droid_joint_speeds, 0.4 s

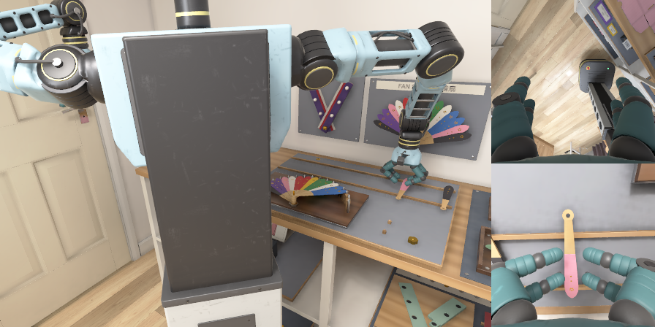R joints 37 97 -87 79 111 -44 -70, 251 -630 825, 0 1 -100, 73 68 0, 21, tips 19 -19 109, 19 19 109, -19 19 109, -19 -19 109. L joints 147 76 -125 123 -69 101 -45, 363 305 1165, 0 0 -100, 0 -100 0, 112, tips 19 66 131, 19 -66 131, -19 -66 131, -19 66 131. Torso joints 767. Base. Camera -574 8 1322, 91 -13 -40, -16 -99 -5

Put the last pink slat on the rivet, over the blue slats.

[-0.01, -0.03, 0.00, -0.04, 0.02, 0.00, -0.03, 0.81, 0.000, 0.000, 0.000, 0.000, 0.000, 0.000, 0.000, 0.000, 0.000, 0.000, 0.000, 0.000, 0.00, 0.00, 0.00, 0.00, 0.00, 0.00, 0.00, 0.00, 0.000, 0.000, 0.000, 0.000, 0.000, 0.000, 0.000, 0.000, 0.000, 0.000, 0.000, 0.000, 0.000, 0.000, 0.000, 0.000]
